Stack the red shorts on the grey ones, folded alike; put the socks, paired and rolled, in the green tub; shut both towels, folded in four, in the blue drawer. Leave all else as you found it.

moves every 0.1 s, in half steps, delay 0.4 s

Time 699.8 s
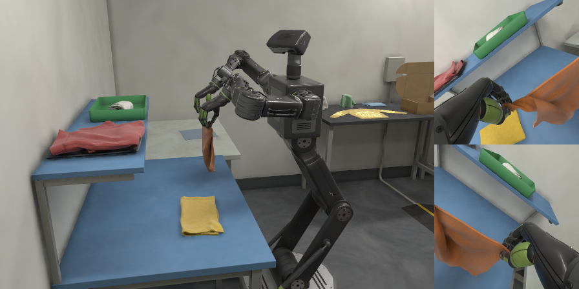C519 R479610707493599491402491480001t516539625i521556626m504554625r488549622l473551609e531554789 L488610647490599506599509510000t514457622i521443624m504442624r487445622l472444609e526572569

hold
hold
hold
hold
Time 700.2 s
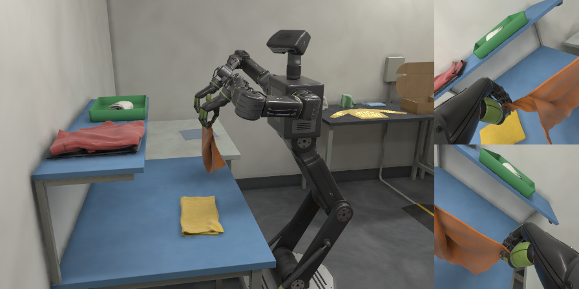C519 R479610707493599491402491480001t516539625i521556626m504554625r488549622l473551609e531554789 L488610647490599506599509510000t514457622i521443624m504442624r487445622l472444609e526572569

hold
hold
hold
hold
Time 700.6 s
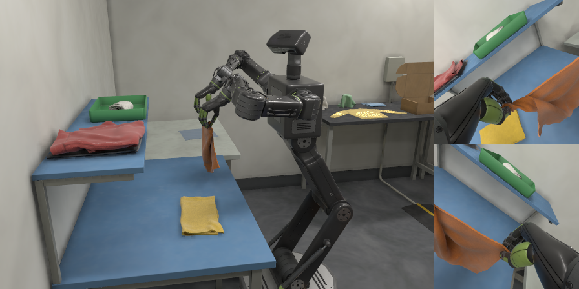C519 R479610707493599491402491480001t516539625i521556626m504554625r488549622l473551609e531554789 L488610647490599506599509510000t514457622i521443624m504442624r487445622l472444609e526572569

hold
hold
hold
hold
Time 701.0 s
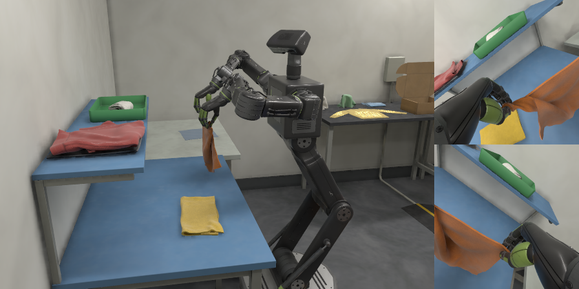C519 R479610707493599491402491480001t516539625i521556626m504554625r488549622l473551609e531554789 L488610647490599506599509510000t514457622i521443624m504442624r487445622l472444609e526572569

hold
hold
hold
hold
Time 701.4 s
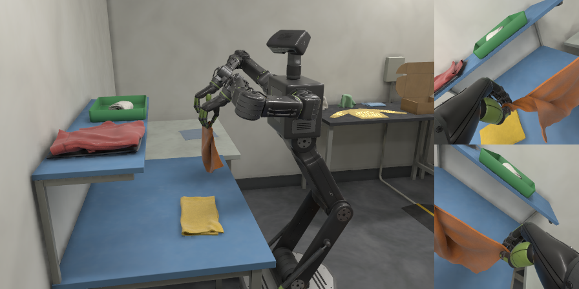C519 R479610707493599491402491480001t516539625i521556626m504554625r488549622l473551609e531554789 L488610647490599506599509510000t514457622i521443624m504442624r487445622l472444609e526572569

hold
hold
hold
hold
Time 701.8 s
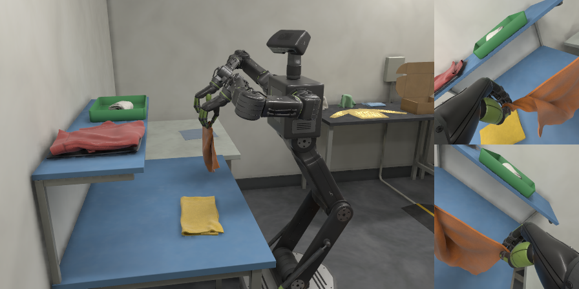C519 R479610707493599491402491480001t516539625i521556626m504554625r488549622l473551609e531554789 L488610647490599506599509510000t514457622i521443624m504442624r487445622l472444609e526572569

hold
hold
hold
hold
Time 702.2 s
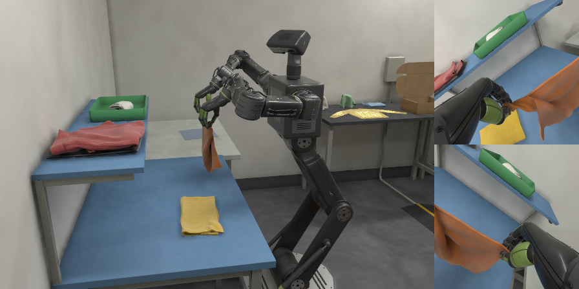C519 R479610707493599491402491480001t516539625i521556626m504554625r488549622l473551609e531554789 L488610647490599506599509510000t514457622i521443624m504442624r487445622l472444609e526572569

hold
hold
hold
hold
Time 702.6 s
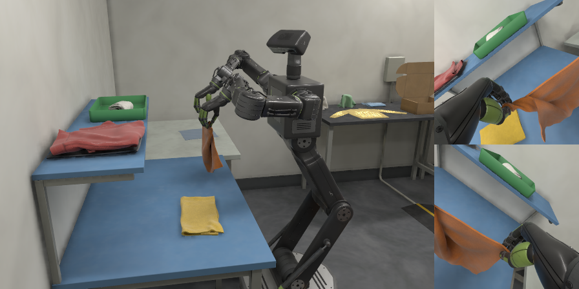C519 R479610707493599491402491480001t516539625i521556626m504554625r488549622l473551609e531554789 L488610647490599506599509510000t514457622i521443624m504442624r487445622l472444609e526572569

hold
hold
R491484491500512500500e483490486 L497502493508494503500
R482472484499522502500e471482472 L495504489517488507500
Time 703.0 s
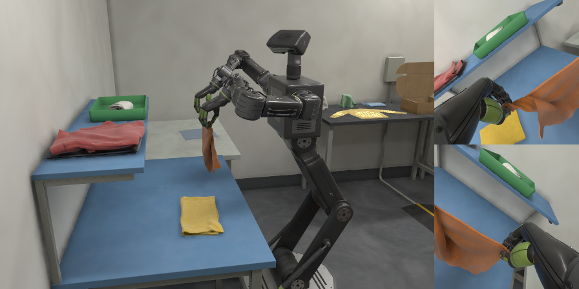C519 R479610707493599491402491480001t516539625i521556626m504554625r488549622l473551609e531554789 L488610647490599506599509510000t514457622i521443624m504442624r487445622l472444609e526572569

R479466478496526502500e471474465 L492508487522484511500
R479466478496528502500 L493508490521484512500
R479466478496528502500 L494510491521484512500
R478468479496526502500 L495510494522486511500
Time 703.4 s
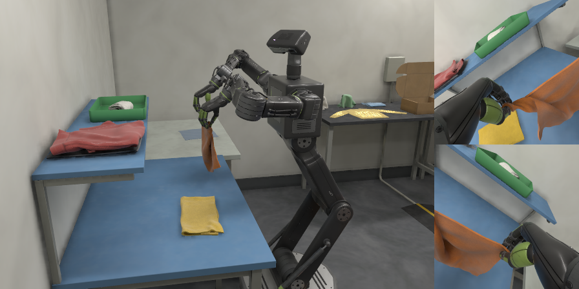C519 R478608707492599491402491484001t516539625i521556626m504554625r488549622l473551609e530553788 L487610647489599508599510512000t514457622i521443624m504442624r487445622l472444609e527572569

R479468478498526503500 L494512495522486511500
R479468478498526503500 L493514500521484512500
R479468475496528502500 L493516500521484512500
R477470474496528502500 L493516500522484511500
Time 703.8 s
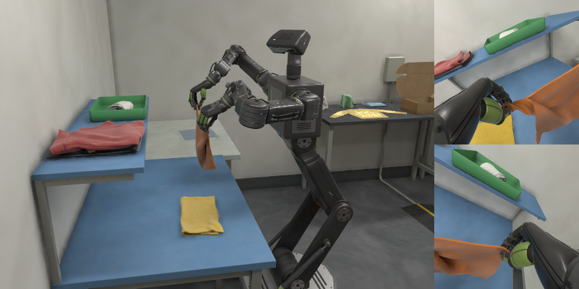C519 R472601701489599490401489507001t515539625i521556626m504554625r488549622l473551609e524547780 L485613645478595523595516527000t514457622i521443624m504442624r487445622l472444609e529578565

R479474475497526500500e485472445 L494518498522484511500
R480474473497526500500 L493520500521484512500
R480474473498526503500 L493522503521486512500
R480476473498526503500 L494524505521486512500
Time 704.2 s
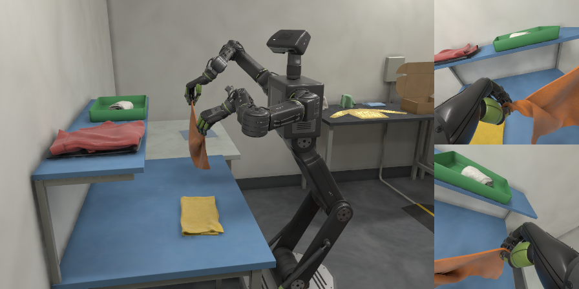C519 R466594696485598490405488528001t515539625i521556626m504554625r488549622l473551609e520540769 L482616645466587535590518540000t514457622i521443624m504442624r487445622l472444609e531585563

R480482473496528502500 L492524504521484512500e501536506
R479484470496528502500 L491524506522484511500
R479488470496526502500 L490526507522484511500
R482490470498526503500 L490528507521484512500
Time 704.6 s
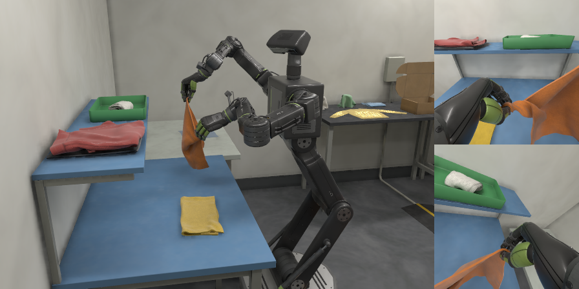C519 R461589690482598491412488546001t515539625i521556626m504554625r488549622l473551609e517535757 L480620646455578544583518553000t514457622i521443624m504442624r487445622l472444609e532594563

R482490470498528503500 L490526507521484512500
R482492470496528502500 L489526509522484511500
R482496470496526502500 L489526509522484511500
R482498470496526502500e491506437 L489526509519486511500
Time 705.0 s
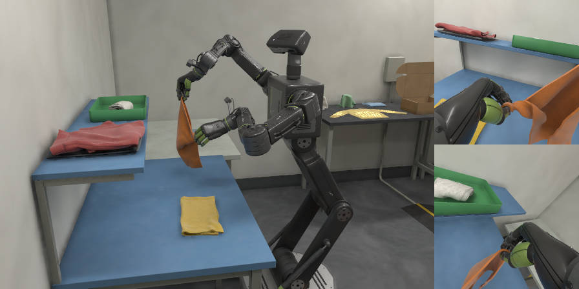C519 R456587683479597492424489564001t514538625i521555626m504554625r488549622l473551609e513532745 L477626647443566549574515566000t513456622i521443624m504442624r487445622l472444609e532602565

R484500471496526502500 L487526511519486511500e512558524
R485500469496526505500 L487524511521484512500e519570528
R484504471498528503500 L487524508521484512500e524570532
R486504475496526502500 L487522508519486511500i500504499e523560529
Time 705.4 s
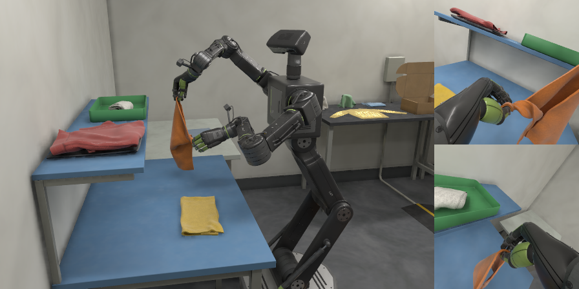C519 R452586676476597494439490578001t514538625i521555626m504554625r488549622l473551609e510533731 L473632649432552551564509576000t513456622i521443624m504442624r487445622l472444609e533613569

R492502484 L494514505513490507500t502499500i500502499m500501500r500498500l500498500e515536521
R500498497499504502500 Lt502506502i500499500m500498501r500495500l500495500
Lt502511503i500496501m500497501r500493500l500493500
Lt501511502m500497501l500494500
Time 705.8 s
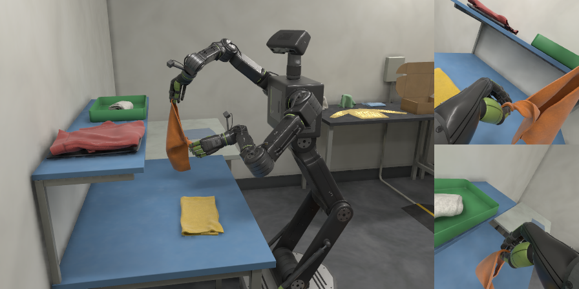C519 R447587670474596497457491590002t514538625i521555626m504554625r488549622l473551609e508536717 L470637651422538550555502584000t513456622i521443624m504442624r487445622l472444609e536626575

Li500497501
Lt500507500i500495500m500495500r500495500l500494500
Li500495500m500495500r500495500
hold
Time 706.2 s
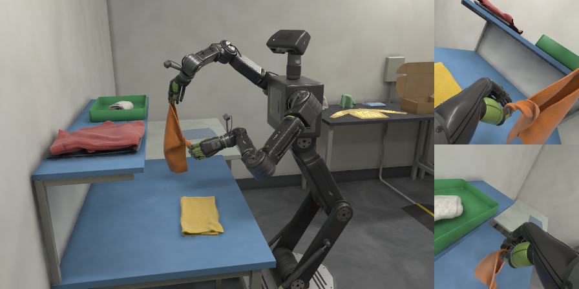C519 R447587668473596497460491591001t514538625i521555626m504554625r488549622l473551609e508537713 L469638651420534549552500585008t515463624i521440625m504440625r487440621l472438609e538631577

hold
Lt500505500i500495500m500495500r500495500l500495500
hold
hold
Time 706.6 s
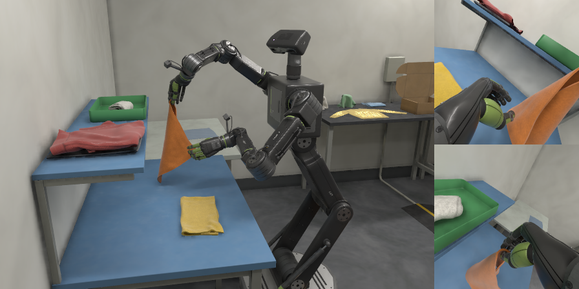C519 R447587668473596497460491591001t514538625i521555626m504554625r488549622l473551609e508537713 L469638651420534549552500585021t515471624i521435625m504435625r487435621l472432609e538631577

hold
Lt500506500i500495500m500495500r500495500l500495500
hold
hold
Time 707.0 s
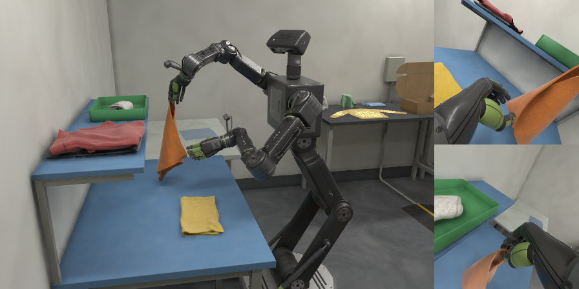C519 R447587668473596497460491591001t514538625i521555626m504554625r488549622l473551609e508537713 L469638651420534549552500585030t515476624i521430626m504430625r487430622l472428609e538631577

hold
L504498501t500501500i500499500m500499500r500499500l500499500
L517492490e518510488
L532486476t500502500i500498500m500498500r500498500l500498500e537518480
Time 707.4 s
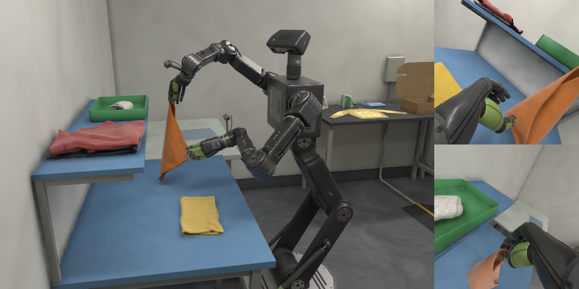C519 R447587668473596497460491591001t514538625i521555626m504554625r488549622l473551609e508537713 L469638651420534549552500585040t515481624i521425626m504426625r487425622l472423609e538631577

L538482471i500499500e544518477
L540480472i500498500m500498500r500498500l501498500e542516476
L540482472e545516478
L536484474e544516480
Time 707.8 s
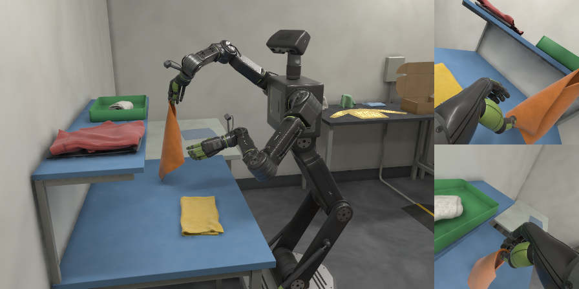C519 R446587668473596497460491591001t514538625i521555626m504554625r488549622l473551609e508537713 L470637650420535549552500585042t515482624i521424626m504425625r487424622l472422609e540632576

L522488486e525508489
hold
L500498503
hold
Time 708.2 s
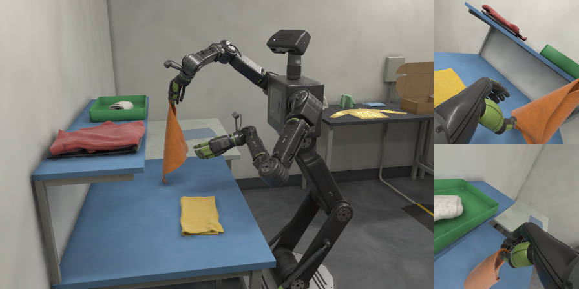C519 R447587668473596497460491591001t514538625i521555626m504554625r488549622l473551609e508537713 L480633642420535549552500585046t515483624i521422626m503422625r487422622l473420609e549636571

hold
hold
L502498504
R504498505
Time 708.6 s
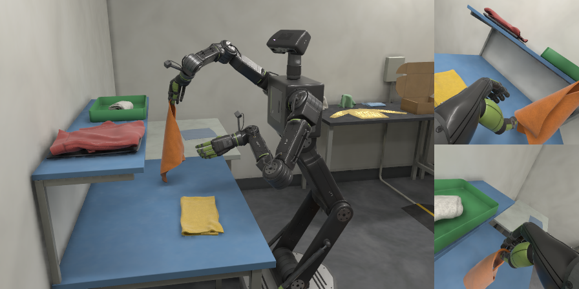C519 R447587668473596497460491591001t514538625i521555626m504554625r488549622l473551609e508537713 L481633641420535549552500585046t515483624i521422626m503422625r487422622l473420609e553637570

R504498505 L502498504
hold
hold
hold
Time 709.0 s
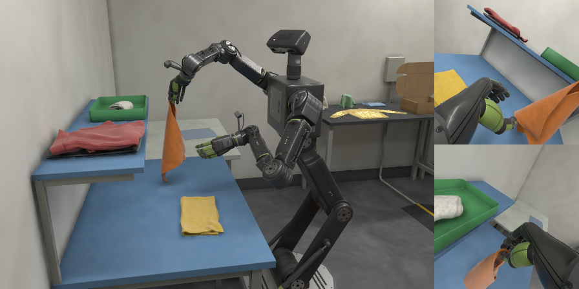C519 R447587668473596497460491591001t514538625i521555626m504554625r488549622l473551609e508537713 L481633641420534549552500585046t515483624i521422626m503422625r487422622l473420609e553637570

hold
hold
hold
hold
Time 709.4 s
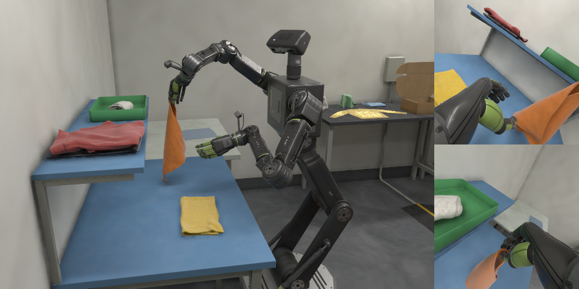C519 R447587668473596497460491591001t514538625i521555626m504554625r488549622l473551609e508537714 L481633641420534549552500585046t515483624i521422626m503422625r487422622l473420609e553637570

hold
hold
hold
hold
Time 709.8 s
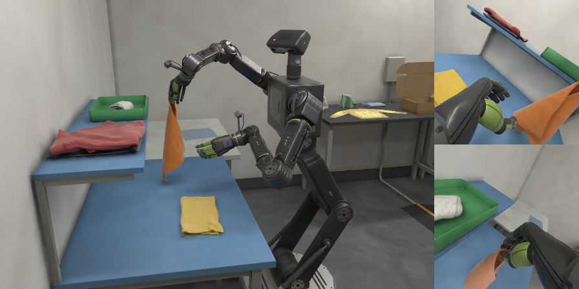C519 R447587668473596497460491591001t514538625i521555626m504554625r488549622l473551609e508537714 L481633641420534549552500585046t515483624i521422626m503422625r487422622l473420609e553637570

hold
hold
hold
hold
